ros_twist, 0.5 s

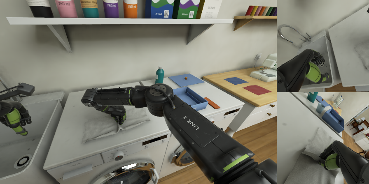R 544 -49 866, 0 0 -100, 6 -100 0, 0, tips 14 37 125, 21 51 126, 3 51 125, -13 47 122, -28 49 109. L 466 282 1025, -1 0 -100, -95 -30 1, 40, tips 15 -19 124, 21 -74 125, 4 -75 125, -13 -75 122, -28 -77 109. Base. Camera 106 -25 1339, 79 -26 -55, -31 -95 0

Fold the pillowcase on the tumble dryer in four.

right_twist: {linear: {x: 0.000, y: 0.033, z: 0.107}, angular: {x: 0.17, y: 0.02, z: 0.00}}
right_gripper: {position: 0.000}
right_thumb: {thumb_x: 0.000, thumb_y: 0.000, thumb_z: 0.000}
right_index: {index_x: 0.000, index_y: 0.000, index_z: 0.000}
right_middle: {middle_x: 0.000, middle_y: 0.000, middle_z: 0.000}
right_ring: {ring_x: 0.000, ring_y: 0.000, ring_z: 0.000}
right_little: {little_x: 0.000, little_y: 0.000, little_z: 0.000}
left_twist: {linear: {x: 0.001, y: 0.000, z: 0.000}, angular: {x: 0.00, y: 0.00, z: 0.00}}
left_gripper: {position: 0.041}
left_thumb: {thumb_x: 0.000, thumb_y: 0.000, thumb_z: 0.000}
left_index: {index_x: 0.000, index_y: 0.000, index_z: 0.000}
left_middle: {middle_x: 0.000, middle_y: 0.000, middle_z: 0.000}
left_ring: {ring_x: 0.000, ring_y: 0.000, ring_z: 0.000}
left_little: {little_x: 0.000, little_y: 0.000, little_z: 0.000}
cmd_vel: {linear: {x: 0.000, y: 0.000}, angular: {z: 0.000}}
